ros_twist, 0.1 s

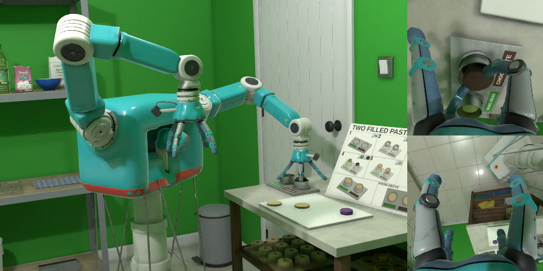R 353 -226 304, 0 0 -100, 0 100 0, 126, tips 0 -73 123, 72 0 123, 0 72 123, -72 0 123. L 357 531 45, 0 0 -100, 31 -95 0, 34, tips 0 25 111, 91 0 113, 0 -23 112, -91 0 113. Base. Camera 1106 -1320 531, -54 83 -14, 84 54 -5

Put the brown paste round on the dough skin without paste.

right_twist: {linear: {x: 0.000, y: 0.000, z: 0.000}, angular: {x: 0.00, y: 0.00, z: 0.00}}
right_gripper: {position: 0.126}
right_thumb: {thumb_x: 0.000, thumb_y: 0.000, thumb_z: 0.000}
right_index: {index_x: 0.000, index_y: 0.000, index_z: 0.000}
right_middle: {middle_x: 0.000, middle_y: 0.000, middle_z: 0.000}
right_ring: {ring_x: 0.000, ring_y: 0.000, ring_z: 0.000}
left_twist: {linear: {x: 0.000, y: 0.000, z: 0.000}, angular: {x: 0.00, y: 0.00, z: 0.00}}
left_gripper: {position: 0.037}
left_thumb: {thumb_x: 0.000, thumb_y: 0.010, thumb_z: 0.000}
left_index: {index_x: 0.000, index_y: 0.000, index_z: 0.000}
left_middle: {middle_x: 0.000, middle_y: -0.036, middle_z: 0.006}
left_ring: {ring_x: 0.000, ring_y: 0.000, ring_z: 0.000}
cmd_vel: {linear: {x: 0.000, y: 0.000}, angular: {z: 0.00}}
